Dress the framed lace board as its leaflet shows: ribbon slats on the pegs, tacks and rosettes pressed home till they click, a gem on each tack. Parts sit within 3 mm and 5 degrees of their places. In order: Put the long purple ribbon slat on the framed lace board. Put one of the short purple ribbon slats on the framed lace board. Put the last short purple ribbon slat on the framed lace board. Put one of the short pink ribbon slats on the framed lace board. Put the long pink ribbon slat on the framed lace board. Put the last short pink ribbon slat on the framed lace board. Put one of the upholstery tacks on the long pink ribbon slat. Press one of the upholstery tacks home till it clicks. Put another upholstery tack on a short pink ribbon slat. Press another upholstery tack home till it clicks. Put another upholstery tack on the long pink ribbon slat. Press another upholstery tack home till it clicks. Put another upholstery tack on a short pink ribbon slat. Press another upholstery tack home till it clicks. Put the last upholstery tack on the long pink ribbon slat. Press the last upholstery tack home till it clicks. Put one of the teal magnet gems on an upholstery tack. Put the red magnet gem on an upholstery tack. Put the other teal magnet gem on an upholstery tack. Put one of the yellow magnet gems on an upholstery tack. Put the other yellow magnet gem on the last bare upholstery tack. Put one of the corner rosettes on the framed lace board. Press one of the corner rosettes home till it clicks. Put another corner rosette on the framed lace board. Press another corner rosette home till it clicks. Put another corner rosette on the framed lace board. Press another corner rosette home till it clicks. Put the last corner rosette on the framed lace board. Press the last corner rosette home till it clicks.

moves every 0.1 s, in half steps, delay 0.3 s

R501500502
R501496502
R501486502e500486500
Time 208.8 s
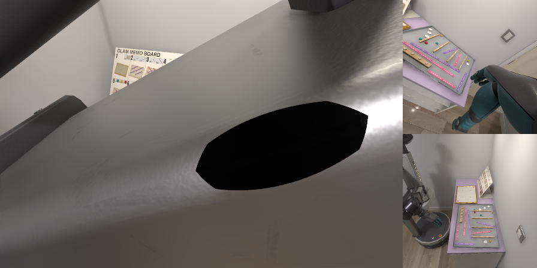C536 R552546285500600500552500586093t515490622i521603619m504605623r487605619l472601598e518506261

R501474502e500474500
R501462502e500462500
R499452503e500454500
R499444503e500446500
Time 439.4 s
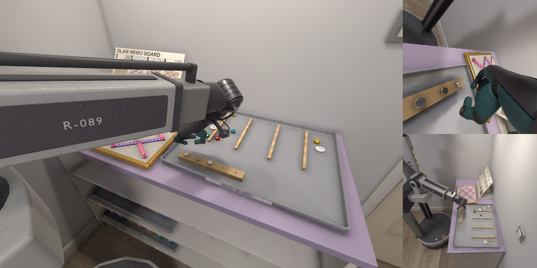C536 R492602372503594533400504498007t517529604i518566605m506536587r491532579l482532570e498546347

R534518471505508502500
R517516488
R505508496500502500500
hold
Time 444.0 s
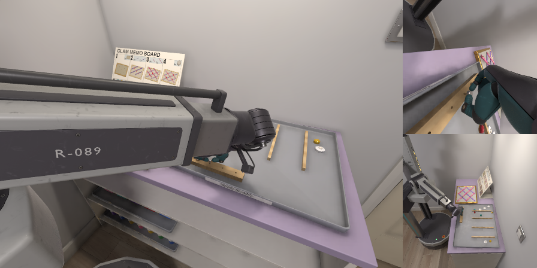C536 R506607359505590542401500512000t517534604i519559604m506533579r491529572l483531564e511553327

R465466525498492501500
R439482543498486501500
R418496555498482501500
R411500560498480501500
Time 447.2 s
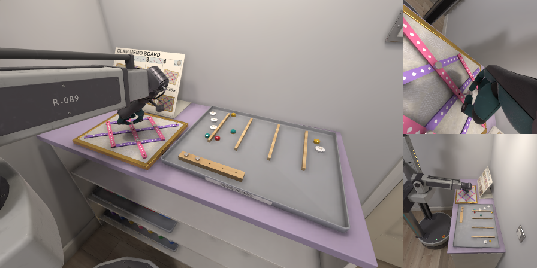C536 R428603408481591537412500453000t517534604i519559604m506533579r491529572l483531564e453549383

R500510500
R499508503
R499506503
R503506501
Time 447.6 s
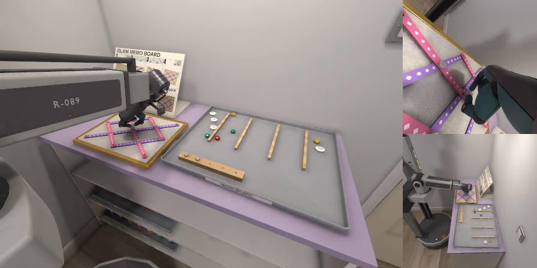C536 R428606408481591537412500453000t517534604i519559604m506533579r491529572l483531564e454551383

hold
hold
hold
R502502499
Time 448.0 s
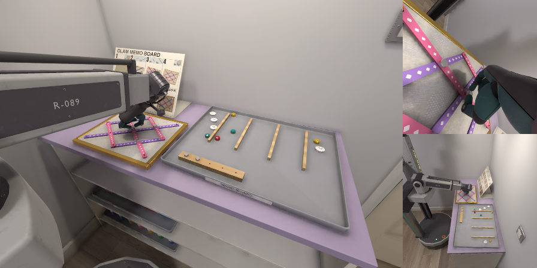C536 R428607408481591537412500453000t517534604i519559604m506533579r491529572l483531564e453553383

R502506499
R502506499
R501506502
R501504502
R503504501
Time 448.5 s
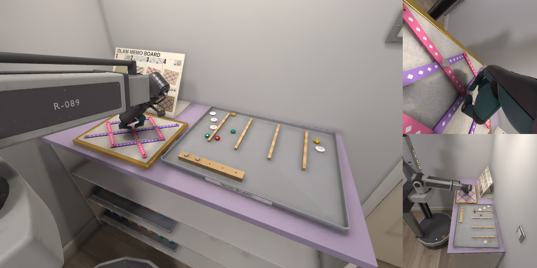C536 R428608408481591537412500453000t517534604i519559604m506533579r491529572l483531564e453553383

hold
R502502499
hold
hold
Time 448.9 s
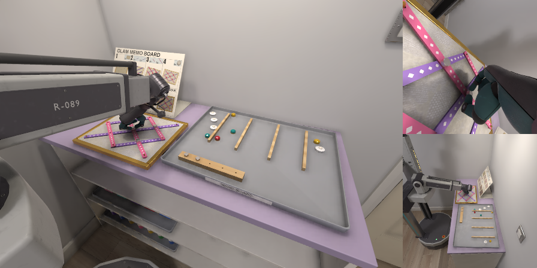C536 R428609408481591537412500453000t517534604i519559604m506533579r491529572l483531564e453554383

Rt500502499i500498499
Rt500501499i500499499m500501502r500501500l500501502
Rt500498501i499503500m500501503r500501503l500501504
Rt500496500i499505501m500501506l500501505
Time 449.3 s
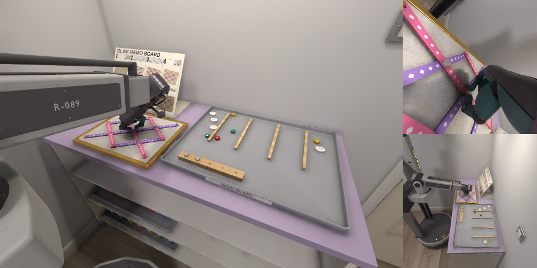C536 R428609408481591537412500453000t518535604i519559604m506533579r491529572l483531564e453554383

Rt500496501i499505501m500501505r500501503l500502504
Rt500497500m500501503r500501503l500501502
Rt500499500m500501502l500501502
Rm500501502
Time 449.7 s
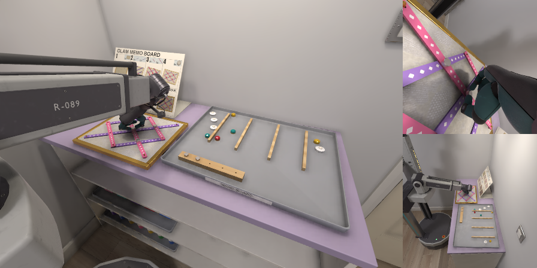C536 R428609408481591537412500453001t517532604i518563604m506534583r491531575l482531567e453554383

Rm500501502l500500502
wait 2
R503496501
R503492501
R502488499
R502488499t500502500i500498500
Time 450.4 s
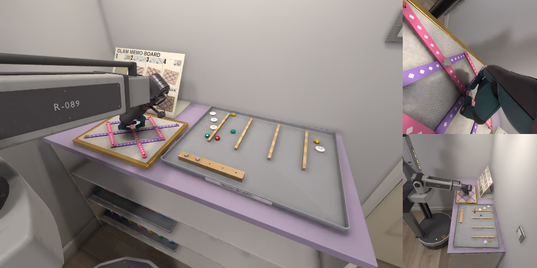C536 R428609408481591537412500453005t518531604i518565605m507536587r491531578l482532570e453554383

R501492502490500495500t500505500i501495499
R501498504479500488500
R499500504474500486500i501495499
R499500503472500487500t500502500i500496499
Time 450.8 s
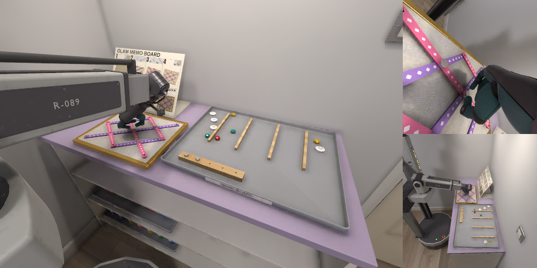C536 R428607408481591537411500453003t518531604i518564605m507536587r491531578l482532570e453553383

R499500503472500487500
R499500504474500486500t500502500
R501500504474500488500t500502500
R501502504474500488500t501503498i501496498m500500499r500499499l501500500
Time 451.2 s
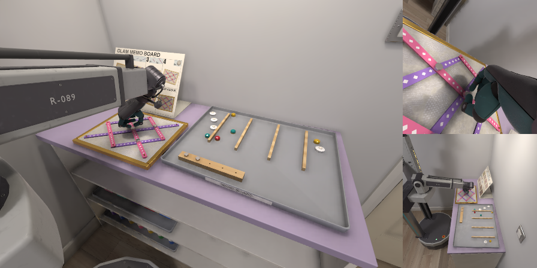C536 R428607408490598519412500453000t518536604i519558604m507536587r491531578l482532570e450551390

R501504502t500499500i500499500m500501500r499500500l500500501
R501508502493500498500t500501499i500499499r500500499
R502510499t499500501i499502501r500501500
R502512499500500500500r500500499
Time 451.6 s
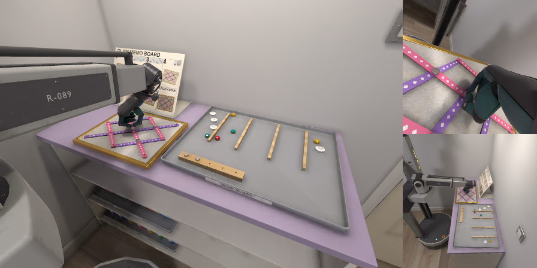C536 R428607408500600501412500453000t518539603i519555603m507536586r492531578l482532570e446551399

R502512499i500501501
R502514499t500500501
R503516501
R503518501t501500502i499502502
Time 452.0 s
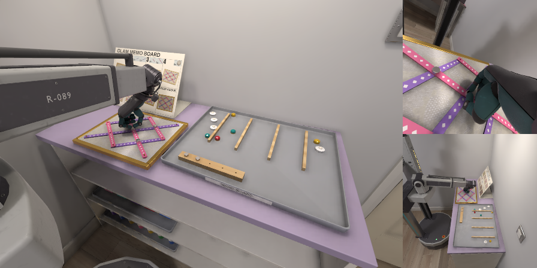C536 R428609408500600500412500453000t517539603i519556602m507537587r491532578l481532571e446552401

hold
hold
R503510501t501502501i500498501m500499498r500499498l501500499
R503502501t502505499i501496499m500498496r500499496l502499496
R502496499t502507497i501494497m500498496
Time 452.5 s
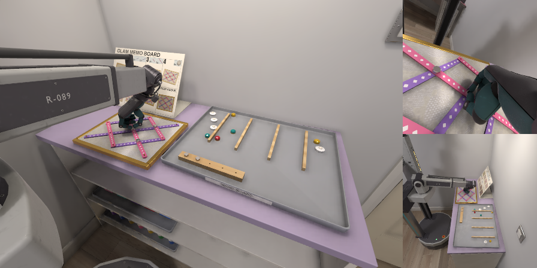C536 R428610408500600500411500453000t517539602i519556601m507537587r491532578l481532571e446553401

R502490499i501495498m500498496r500499496l502500496
R502480499t500497502i499503502m500501503r500501502l500501502
R504476499t500496503i499505503m500501503
R516474490502504499500t500492504i499508503r500501503
R531472480506508500500t500491501i499509502m500501502l500501502
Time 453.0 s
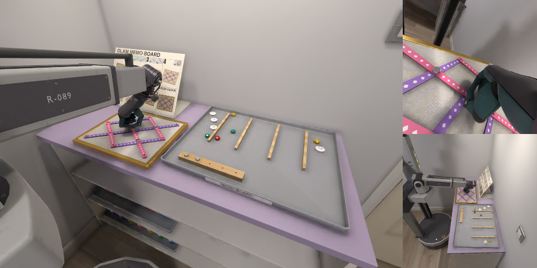C536 R428609408500600500412500453000t518542601i520553601m507535583r491531575l483531566e446552401

R557480463511514500500t500491500i499508501l500501502
R575492450513518500500
R587500441515522499500
R589500440516522498500
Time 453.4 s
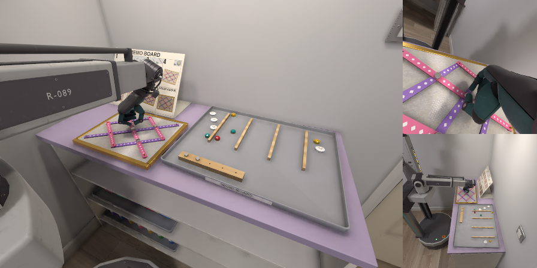C536 R431603406500600502410501456000t518535605i519561604m507536586r491532578l482532569e448547397

R591500440517522500500
R589502440515522501500
R589502440515522501500
R590500442515522501500
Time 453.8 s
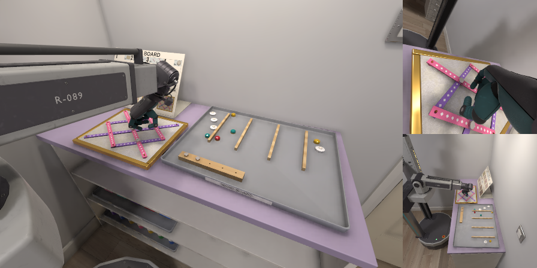C536 R448602395501599513405505470006t518530604i518566605m507537587r491532578l482533570e463545379

R589502440516522503500
R589502440516520503500
R589502440516520503500
R588502443516520503500
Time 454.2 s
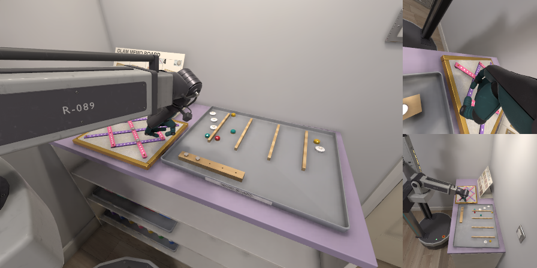C536 R466602383502597524401506486006t518530604i518566605m507537587r491532578l482533570e478545359

R581502448514520503500
R573504455512516504500
R552510468510512503500
R533518480504508501500
